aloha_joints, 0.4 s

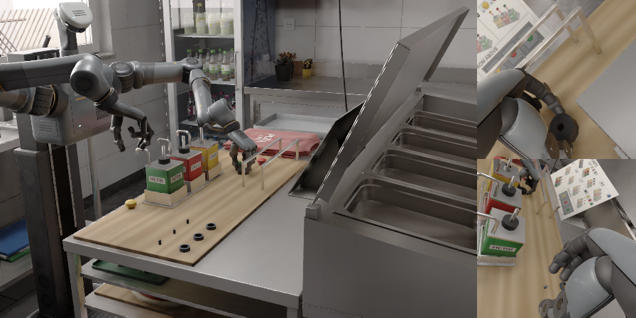R joints 81 104 -67 111 128 -63 -31, 526 -318 245, 1 0 -100, 59 81 1, 36, tips 17 21 124, 26 73 125, 6 73 125, -13 40 66. L joints 69 71 -86 111 48 -46 65, 622 184 31, -1 0 -100, -98 19 1, 19, tips 16 -21 123, 26 -69 124, 6 -44 71, -13 -41 63. Torso joints 635. Base. Camera 1389 -1451 649, -41 86 -31, 90 43 -2
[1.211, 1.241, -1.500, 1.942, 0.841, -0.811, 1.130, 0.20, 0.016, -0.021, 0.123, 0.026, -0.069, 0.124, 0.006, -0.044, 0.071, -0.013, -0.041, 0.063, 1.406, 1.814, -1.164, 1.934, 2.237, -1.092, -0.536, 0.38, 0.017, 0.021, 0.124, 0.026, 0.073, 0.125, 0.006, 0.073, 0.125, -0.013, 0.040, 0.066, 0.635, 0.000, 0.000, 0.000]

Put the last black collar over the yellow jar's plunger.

[1.224, 1.245, -1.508, 1.946, 0.848, -0.810, 1.130, 0.05, 0.018, -0.031, 0.121, 0.025, -0.059, 0.122, 0.006, -0.044, 0.067, -0.013, -0.041, 0.058, 1.404, 1.815, -1.165, 1.936, 2.237, -1.089, -0.538, 0.38, 0.017, 0.021, 0.124, 0.026, 0.073, 0.125, 0.006, 0.073, 0.124, -0.013, 0.040, 0.066, 0.637, 0.000, 0.000, 0.000]
